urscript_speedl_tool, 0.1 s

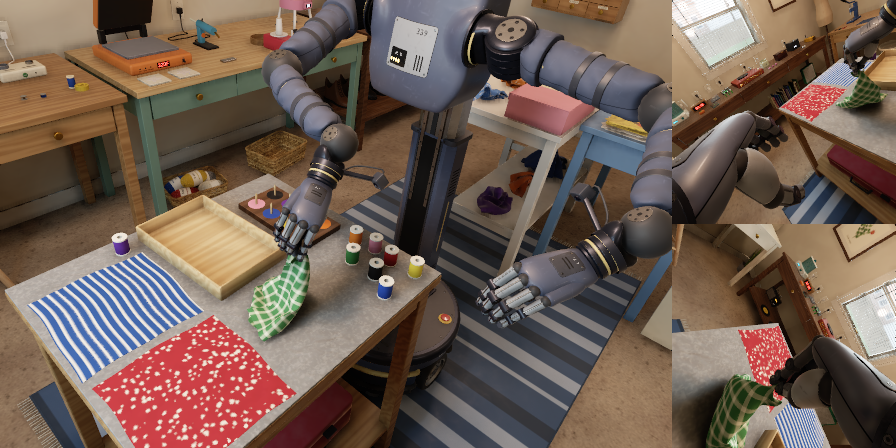R -33 579 694, -34 93 -12, -16 -18 -97, 0, tips 14 45 124, 26 49 125, 3 45 125, -12 47 122, -28 49 109. L 301 524 534, -34 93 14, 89 26 38, 63, tips 15 -8 124, 21 -85 126, 4 -85 125, -13 -85 122, -28 -88 109. Base. Camera 1525, 4 59 81, 100 -7 0

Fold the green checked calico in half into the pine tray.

speedl(in_tool([0.035, -0.016, 0.002, 0.00, 0.00, 0.00]), a=5) # right
rq_move(255) # right
set_thumb([0.000, 0.000, 0.000]) # right
set_index([0.000, 0.000, 0.000]) # right
set_middle([0.000, 0.000, 0.000]) # right
set_ring([0.000, 0.000, 0.000]) # right
set_little([0.000, 0.000, 0.000]) # right
speedl(in_tool([0.000, 0.000, 0.000, 0.00, 0.00, 0.00]), a=5) # left
rq_move(89) # left
set_thumb([0.000, 0.000, 0.000]) # left
set_index([0.000, 0.000, 0.000]) # left
set_middle([0.000, 0.000, 0.000]) # left
set_ring([0.000, 0.000, 0.000]) # left
set_little([0.000, 0.000, 0.000]) # left
set_base([0.000, 0.000, 0.00])
